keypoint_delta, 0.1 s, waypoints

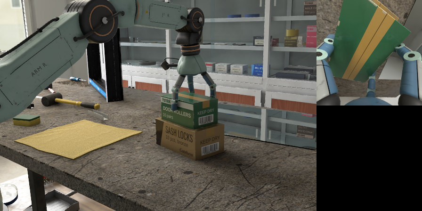R 106 259 1135, 7 100 7, 81 -9 58, 107, tips 0 -80 145, 43 32 149, -39 33 147. Camera 414, -1 23 97, 100 3 0

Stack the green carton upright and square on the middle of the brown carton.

R500501499511499507488501491t500509503i499494500m503492500
